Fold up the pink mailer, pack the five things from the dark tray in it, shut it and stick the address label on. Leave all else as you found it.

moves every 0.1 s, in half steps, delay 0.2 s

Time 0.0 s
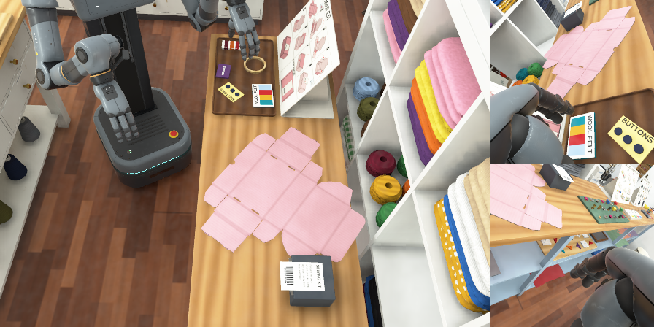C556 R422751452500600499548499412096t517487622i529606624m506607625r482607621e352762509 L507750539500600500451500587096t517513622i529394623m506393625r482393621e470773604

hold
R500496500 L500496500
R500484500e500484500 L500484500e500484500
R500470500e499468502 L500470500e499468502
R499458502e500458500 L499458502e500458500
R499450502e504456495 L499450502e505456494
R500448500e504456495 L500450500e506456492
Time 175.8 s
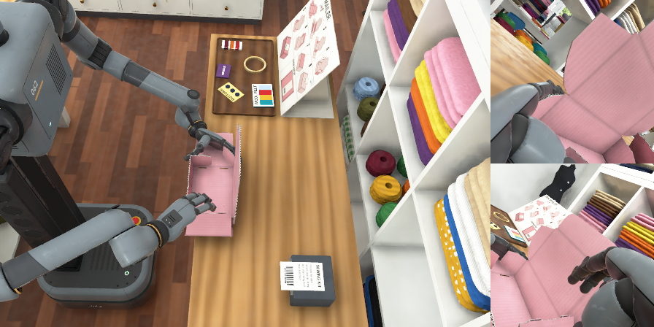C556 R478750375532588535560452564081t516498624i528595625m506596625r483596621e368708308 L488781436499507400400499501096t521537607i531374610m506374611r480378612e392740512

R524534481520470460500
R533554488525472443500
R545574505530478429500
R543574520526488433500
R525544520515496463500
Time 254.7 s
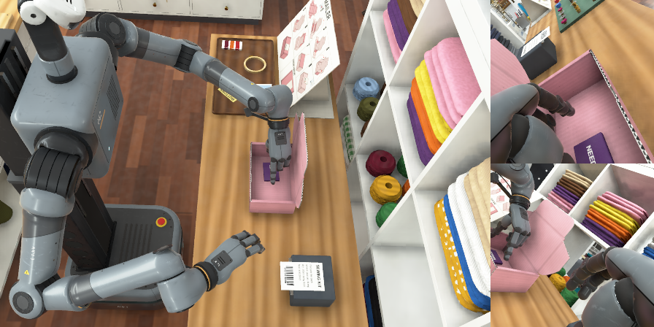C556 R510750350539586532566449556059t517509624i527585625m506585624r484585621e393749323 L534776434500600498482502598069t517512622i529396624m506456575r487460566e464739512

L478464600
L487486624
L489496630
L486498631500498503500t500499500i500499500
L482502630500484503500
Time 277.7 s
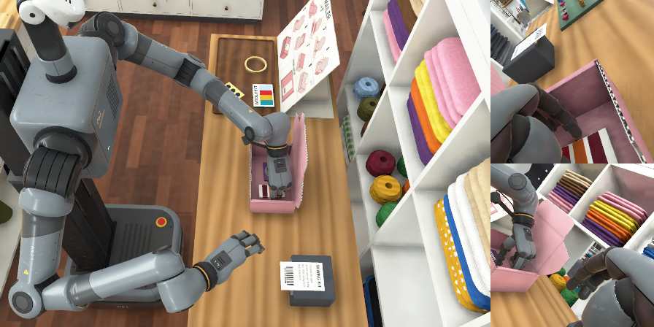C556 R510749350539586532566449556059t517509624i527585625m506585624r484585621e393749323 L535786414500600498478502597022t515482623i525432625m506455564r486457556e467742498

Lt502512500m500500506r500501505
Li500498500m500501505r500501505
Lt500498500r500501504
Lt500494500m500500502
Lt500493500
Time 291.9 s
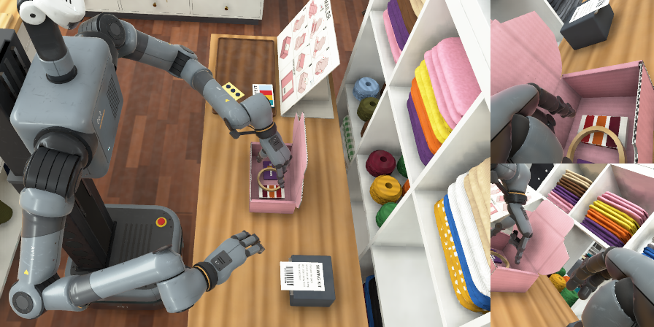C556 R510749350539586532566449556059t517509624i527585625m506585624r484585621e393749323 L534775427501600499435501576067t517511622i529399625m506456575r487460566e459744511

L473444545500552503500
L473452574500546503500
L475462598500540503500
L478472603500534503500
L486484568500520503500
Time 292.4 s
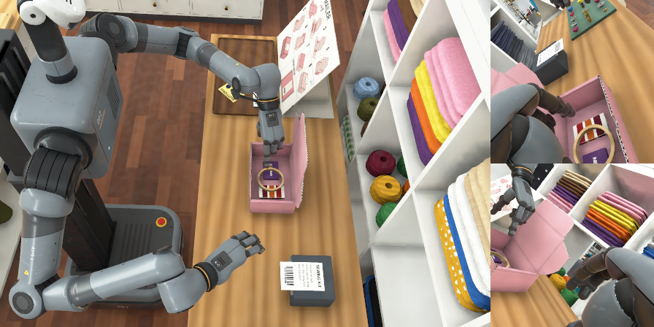C556 R510750350539586532566449556059t517509624i527585625m506585624r484585621e393749323 L527760439501600500477500597067t517511622i529399625m506456575r487460566e462734521

L495494525
hold
hold
hold
hold
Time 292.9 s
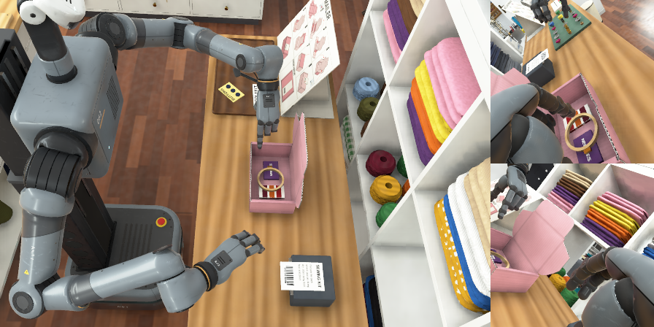C556 R510750350539586532566449556059t517509624i527585625m506585624r484585621e393749323 L525757451500600500489500599067t517511622i529399625m506456575r487460566e458730528

L500500503
L500502503
hold
hold
hold
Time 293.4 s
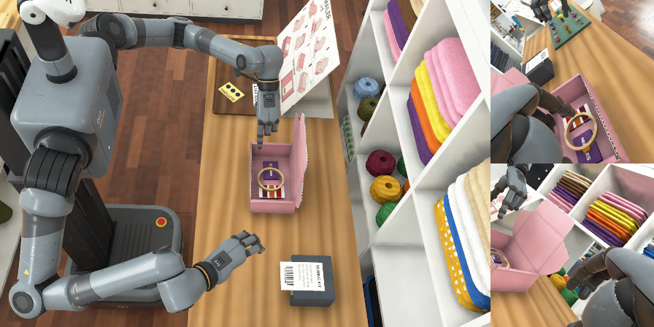C556 R510749350539586532566449556059t517509624i527585625m506585624r484585621e393749323 L525757452500600500489500599067t517511622i529399625m506456575r487460566e458730528

Lt500501500i500497499m500500501
Lt500507498i501490496m500495513r500500506
Lt500515493i502480489m500472534r500491528
Lt500522487i503478486m500435536r497452547
Lt500518487i502480485m500423517r494425534
Lt500511491m500446499r494427509
Lt500505495m500476493
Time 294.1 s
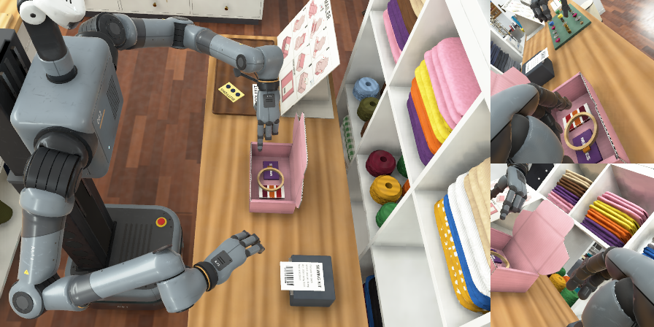C556 R510749350539586532566449556059t517509624i527585625m506585624r484585621e393749323 L525757452500600500489500599096t517526616i530381617m506428611r487449599e458730528

Li500498497m500490495r498484493
Li500499499r499490494
L499504527500502500500t500499501i500502502m500498500r500496499
L497510577500504500500t500495504i500504504m500502502
L498516614500506500500i499505504m500504504r500504504
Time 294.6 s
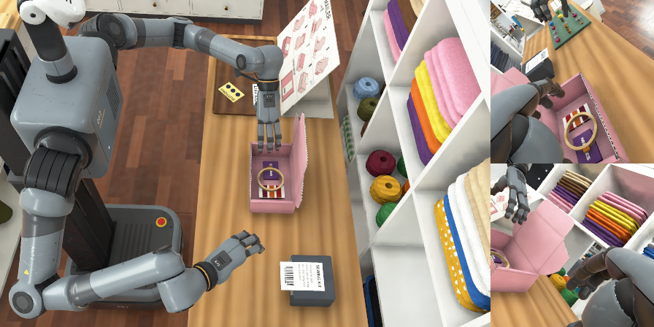C556 R510749350539586532566449556059t517509624i527585625m506585624r484585621e393749323 L525757452500600500489500599096t516537606i532370606m506370608r480374606e458730528

L497518627500506500500t500496503i499504503m500505504
L497518624499506502500t500497504i499506504m500504504r501505504
L498518620500508503500t500496505m500505504r500504503
L499518618502508501500t500495505i499504504m500505504r501505504
L498520620502506501500t500495503i500503503m500505504r501505504
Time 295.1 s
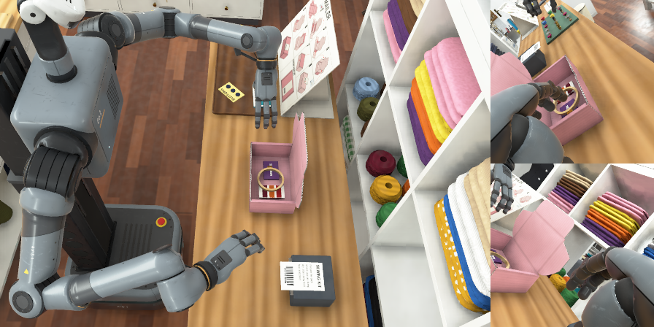C556 R510749350539586532565449556059t517509624i527585625m506585624r484585621e393749323 L524761480500600499494501600096t517531611i531377612m506375613r480376610e447727539

L500528611502504501500t500497501i499504504m500505504r500505503
L505544589t500497500i499505503m500504503r500504503
L510558567502502501500t500498500i500502501m500502501r500501501
L513566547i500501500
L512552530
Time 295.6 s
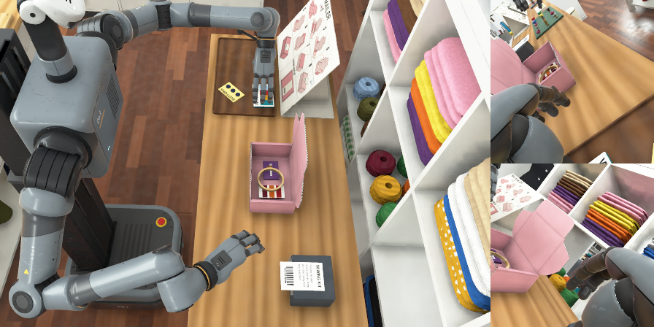C556 R510749350539586532565449556059t517509624i527585625m506585624r484585621e393749323 L524769510500600499499501600096t517524617i530383618m506383619r481383615e441725543

L504528514
hold
hold
hold
hold
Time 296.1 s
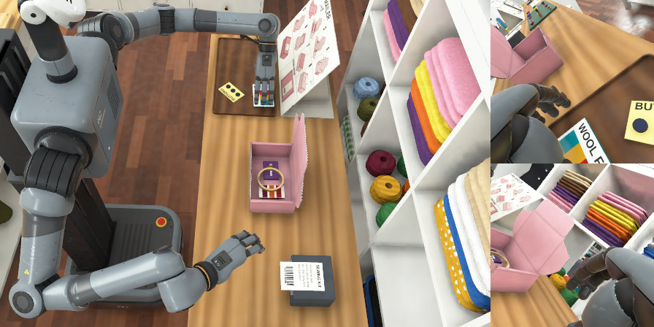C556 R510749350539586532566449556059t517509624i527585625m506585624r484585621e393749323 L526780517500600500499500600096t517523617i530384618m506383619r481383615e443728541

hold
L501498498
hold
hold
hold
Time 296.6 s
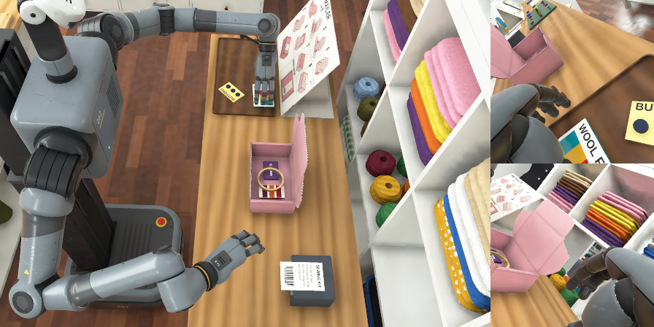C556 R510749350539586532566449556059t517509624i527585625m506585624r484585621e393749323 L527779517500600500499500600096t517523617i530384618m506383619r481383615e443727541

L502516501498498499500
L500530503496496499500
L499534502497496500500
L499532502497496500500
L500528500
L500522500
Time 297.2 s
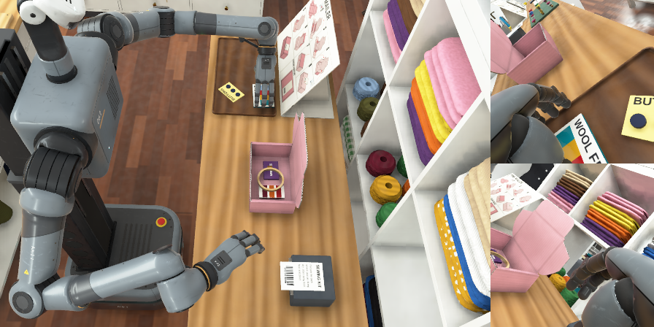C556 R510749350539586532566449556059t517509624i527585625m506585624r484585621e393749323 L527784517500600499497501600096t517523617i530384618m506383619r481383615e443729540

hold
hold
L500500500t500497502i500503502m500503502r500504502
Lt500495503i499505503m500505503r501506503
Lt500496502i499505503m500505503r501506503
